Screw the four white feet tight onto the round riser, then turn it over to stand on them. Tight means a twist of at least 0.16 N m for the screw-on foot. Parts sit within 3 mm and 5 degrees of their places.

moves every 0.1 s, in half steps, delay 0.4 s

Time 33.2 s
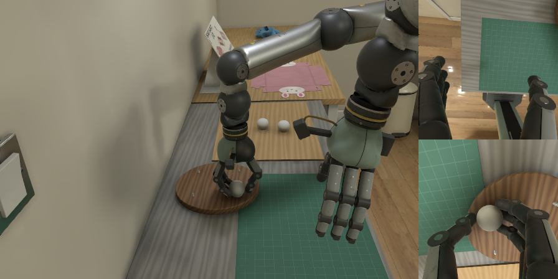C527 R508645459501600500401501516039t500473645i523520645m500530647r477519645e571555492 L540600380475597503511499599126t500576645i523426647m500426647r477426647e592507317

R502496501500384500500m500497501
R503498503500384500500m500497500
R502498501500384500500i500501500m500498500e500474485
R501498502500384500500
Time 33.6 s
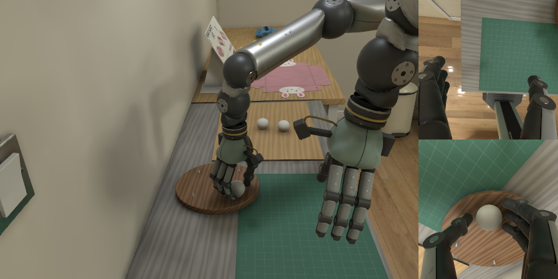C527 R508644460501600500421501439052t500466645i523530646m500535646r477530646e570548492 L540600380475597503511499599126t500576645i523426647m500426647r477426647e592507317

R502498501500384500500
R504500501498386501500e501494496
R501498502498384501500e500500494
R502500501500384500500e498506492
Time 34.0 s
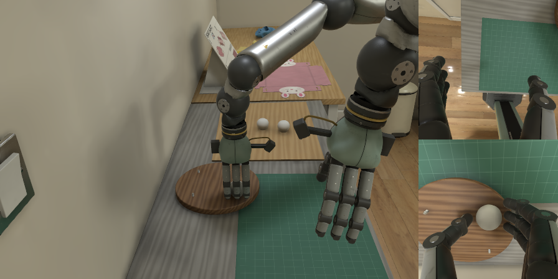C527 R508644460501600501507501400049t500466645i523532646m500533647r477532646e571543491 L540600380475597503511499599126t500576645i523426647m500426647r477426647e592507317

R502498499501386502500e501506491
R502498499501386502500e500506494
R504498501500386500500e500512494
R504498501500384500500e500510494
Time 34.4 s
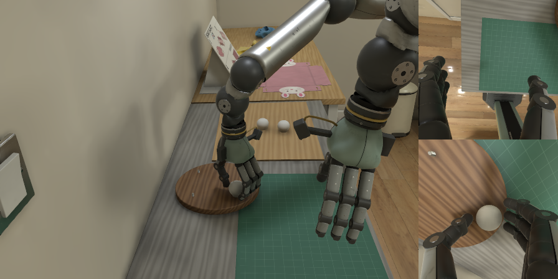C527 R508644460501600500574499432049t500466645i523532646m500533647r477532646e571539490 L540600380475597503511499599126t500576645i523426647m500426647r477426647e592507317

R504498501500386500500e500508494
R502498501500386500500e498504492
R504498501500384500500e498504494
R504496501500382500500e498502494
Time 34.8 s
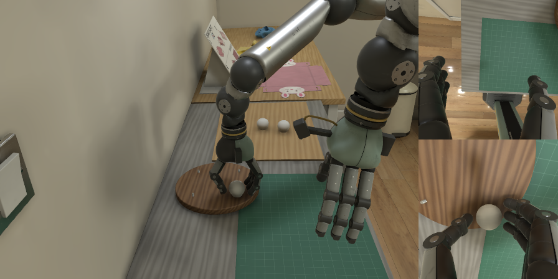C527 R507644459500600500599500512049t500466645i523532646m500533647r477532646e571540490 L540600380475597503511499599126t500576645i523426647m500426647r477426647e592507317

R505498503500386500500e499504496
R504498501500384500500e498502494
R504498501500392500500
R504498501500434500500
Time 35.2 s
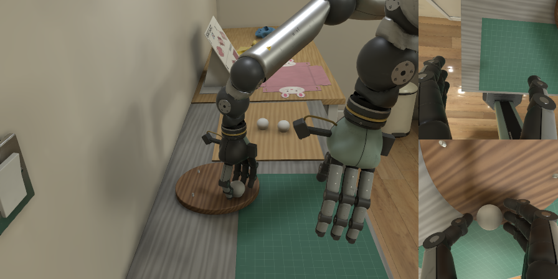C527 R508644459501600500546499589049t500466645i523532646m500533647r477532646e571540489 L540600380475597503511499599126t500576645i523426647m500426647r477426647e592507317

R503498503
R503498503498496501500
hold
R502498501
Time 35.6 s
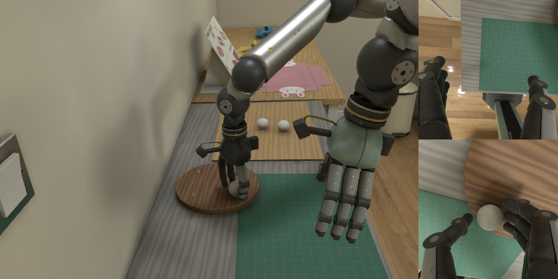C527 R508644459501600501474500597049t500466645i523532646m500533647r477532646e571538489 L540600380475597503511499599126t500576645i523426647m500426647r477426647e592507317

hold
hold
R502500501501502502500t500504500i500497500m500497500r500497500
Rt500507500i500494500m500493500r500493500
